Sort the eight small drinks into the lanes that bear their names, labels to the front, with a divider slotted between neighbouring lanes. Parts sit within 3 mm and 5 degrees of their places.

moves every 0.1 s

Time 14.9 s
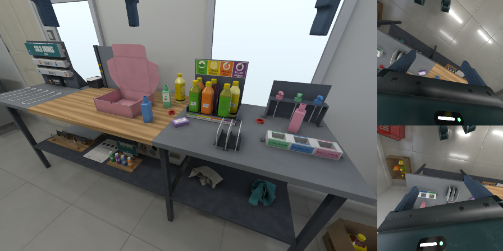C530 R558498308501600500400501500110e598478255 L468496320500600500400500500110e431470261 E500531

hold
R500499500 L500499500
R500495500e500495500 L500495500e500495500
R500489500e500489500 L500490500e500489500
R500485500e500484500 L500485500e500484500
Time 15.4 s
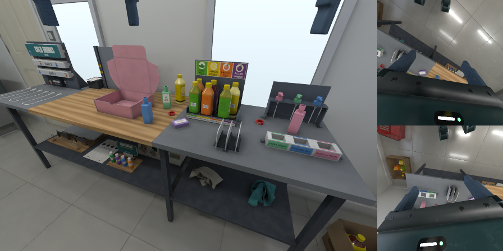C530 R558498308501600500400501500110e598477255 L468496320500600500400500500110e431469261 E500531

R500481500e500481500 L500481500e500481500
R500477500e499479500 L500477500e501480501
R500475500e497478501 L500474500e502480502
R500478500e499479500 L500477500e501480501
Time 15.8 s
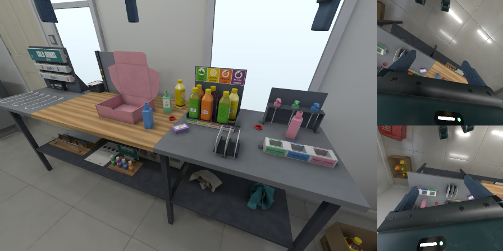C530 R558497308501600500400501500110e597477255 L468494320500600500400500500110e431470262 E500531

R500479500e500479500 L500479500e501479500
R500479500e500480500 L500479500e500479500
R500480500e501480500 L500480500e499479500
R500481500e501480500 L500481500e499480500
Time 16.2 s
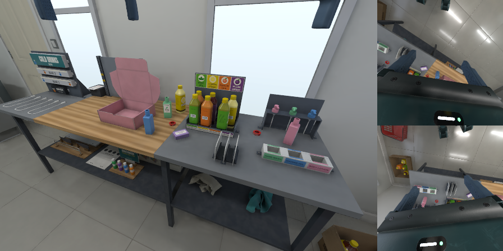C530 R558496308501600500400501500110e597477255 L468494320500600500400500500110e431470262 E500531

R500479500e500479500 L500479500e500479500
R500478500e499479500 L500479500e501479500
R500480500e500479500 L500480500e500479500
R500481500e501480500 L500480500e500480500
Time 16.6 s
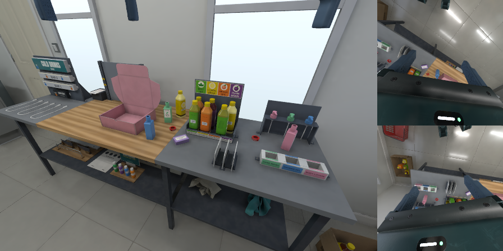C530 R558496308501600500400501500110e597476255 L468494320500600500400500500110e431469262 E500531

R500479500e500480500 L500479500e500480500
R500481500e500480500 L500481500e500480500
R500482500e501480500 L500482500e499480500
R500480500e500480500 L500480500e500480500
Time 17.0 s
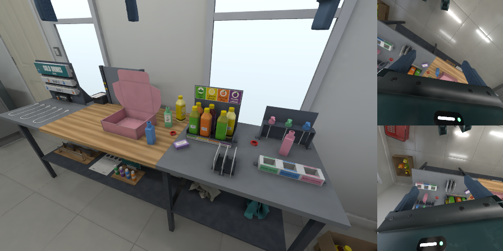C530 R558497308501600500400501500110e597477255 L468494320500600500400500500110e431470262 E500531

R500480500e500480500 L500480500e500480500
R500479500e500480500 L500480500e500480500
R500479500e500480500 L500480500e500480500
R500481500e500480500 L500480500e500480500
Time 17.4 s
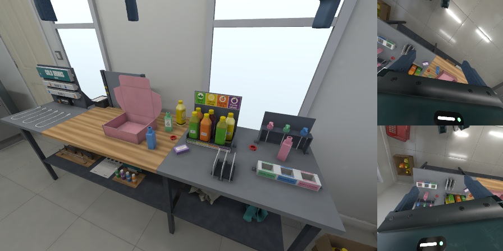C530 R558496308501600500400501500110e597476255 L468494320500600500400500500110e431469262 E500531

R500482500e501480500 L500481500e500480500
R500485500e503482499 L500485500e498480499
R500490500e503485499 L500490500e497483498
R500495500e502493500 L500495500e499492499
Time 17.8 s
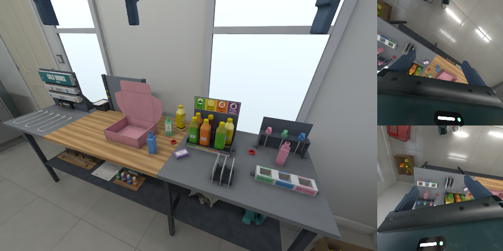C530 R558498308501600500400501500110e598478255 L468496320500600500400500500110e430470261 E500531

Re500498500
hold
hold
hold
E497501
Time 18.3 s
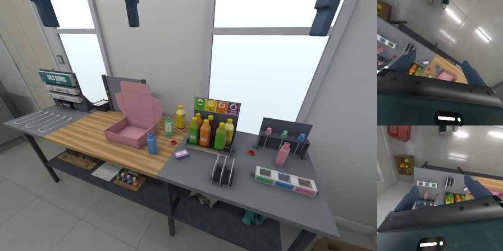C530 R558498308501600500400501500110e598478255 L468496320500600500400500500110e430470261 E500531

E479509
L500500500 E449521
E417535
E397543
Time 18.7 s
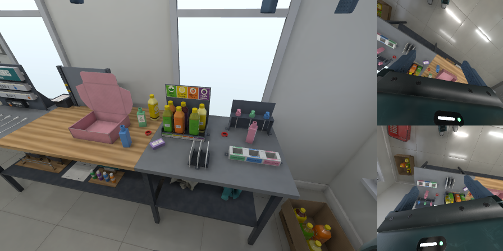C536 R538496320500600501403501477110e589476278 L447494310500600500403500477110e425468245 E486537

E393545
E410538
E441524
hold
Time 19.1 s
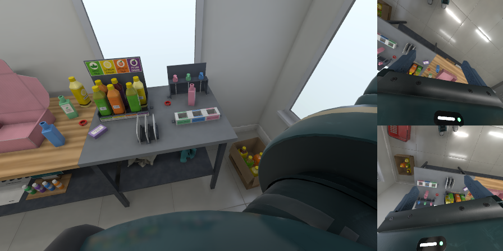C544 R505493329500600501417501445110e568473306 L423491289500600500416500445110e425465219 E466545

hold
hold
hold
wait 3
B503502499
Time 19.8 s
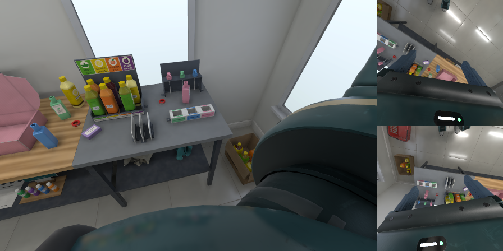C545 R501493329500600501419501442110e565473309 L421491286500600500419500442110e425465217 E464546

B508506498
B514510496
B521514494
B527518492
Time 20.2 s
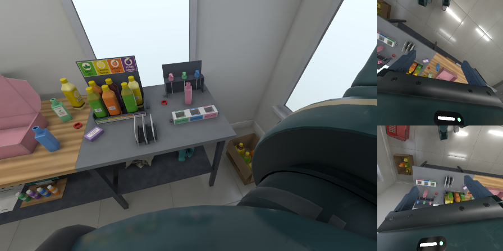C545 R501493329500600501419500442110e566473309 L421491286500600500419500442110e427465216 E464546

B532522490
B536525489
B541528487
B545531486
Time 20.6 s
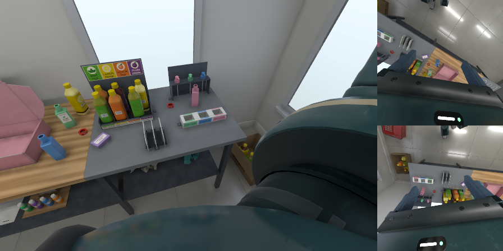C545 R501493329500600501419500442110e567473309 L421491286500600500419500442110e428465215 E464546

B548532486
B550534485
B552535484
B553537483
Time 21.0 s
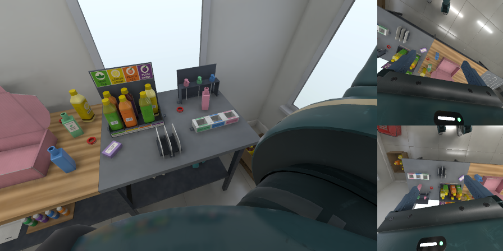C545 R501493329500600501419501442110e567473309 L421491286500600500419500442110e428465215 E464546

B553536484
B554536484
B552535484
B550534485
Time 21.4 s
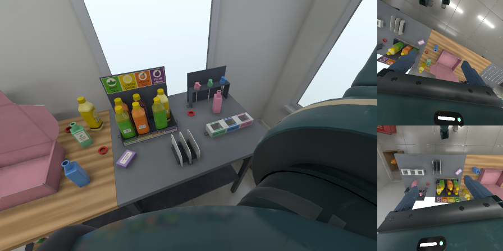C545 R501493329500600501419501442110e568473308 L421491286500600500419500442110e428465215 E464546

B547532486
B544530487
B540527488
B536525489
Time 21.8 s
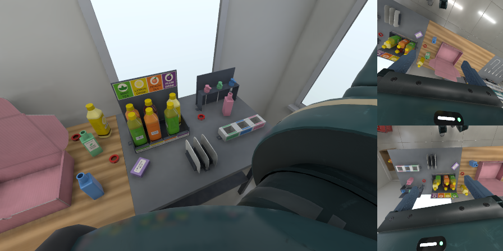C545 R501493329500600501419501442110e567473309 L421491286500600500419500442110e428465215 E464546

B531521490
B525517492
B519513494
B513509496
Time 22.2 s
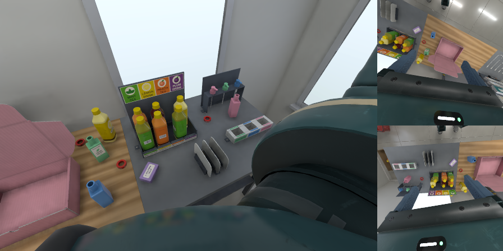C545 R501493329500600501419501442110e566473309 L421491286501600500419500442110e426465216 E464546

B507505498
hold
hold
hold
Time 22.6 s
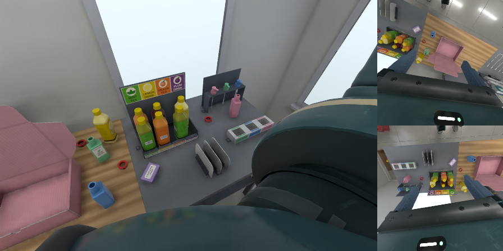C545 R501493329500600501419501442110e565473309 L421491286500600500419500442110e425465217 E464546

hold
hold
hold
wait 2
R501500501
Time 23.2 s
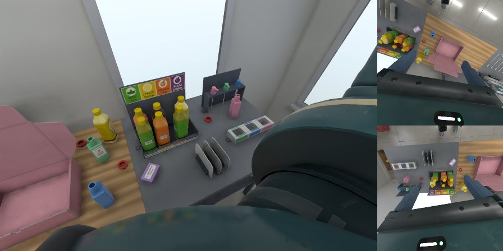C545 R501493329500600501419501442110e565473309 L421491286500600500419500442110e425465217 E464546

R504500503500501500500
R509501505500502501500
R514502507500503501500e513503497
R519503510500503501500e516503495
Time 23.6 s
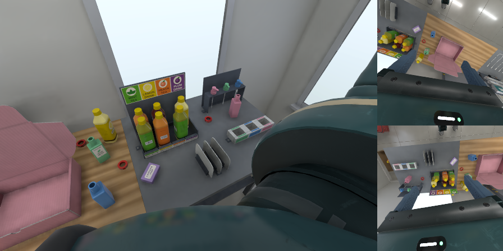C545 R504493331499600501418500443110e568474309 L421491286500600500419500442110e425465217 E464546

R524504512500504502500e520506496
R529507514500505502500e525509496
R532510515499505502500e527511496
R536513515498504503500e529514496
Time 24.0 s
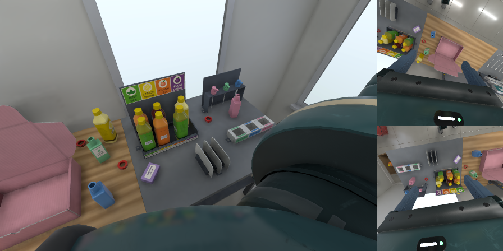C545 R517497337496600500414497450110e578477307 L421491286500600500419500442110e425465217 E464546

R538516514498504504500e531517495
R539521514497504504500e533521496
R538527512496503504500e532524498
R536533510494501505500e531529498
